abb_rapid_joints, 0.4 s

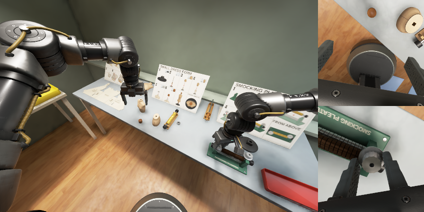R joints 104 47 -123 129 -67 -6 160, 397 -314 853, 0 0 -100, -15 99 0, 36. L joints 112 13 -113 82 -75 24 158, 584 141 989, 0 0 -100, 0 -100 0, 110. Torso joints 697. Base. Camera 132 1 1398, 72 1 -69, 2 -100 0
T_ROB_R: MoveAbsJ [104.0,47.1,-122.6,129.5,-66.9,-6.2,159.8], vmax, fine, tool0;
T_ROB_R: g_MoveTo 36.1;
T_ROB_L: MoveAbsJ [111.9,13.0,-113.3,82.2,-75.0,23.5,157.9], vmax, fine, tool0;
T_ROB_L: g_MoveTo 110.0;
Set_torso [697.5];
Set_base [0.0,0.0,0.0];

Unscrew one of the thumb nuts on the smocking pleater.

T_ROB_R: MoveAbsJ [103.9,47.0,-122.6,129.4,-66.9,-6.2,160.6], vmax, fine, tool0;
T_ROB_R: g_MoveTo 0.2;
Set_base [0.1,0.0,0.0];
